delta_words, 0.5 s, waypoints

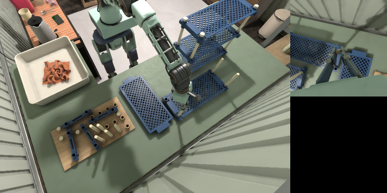R 230 746 275, 30 94 -16, -48 1 -88, 15. Base. Camera 1738, 1 91 41, 100 -1 0

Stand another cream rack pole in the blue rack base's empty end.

R down 28 away 1 tipaway 0 close 15 B500500500
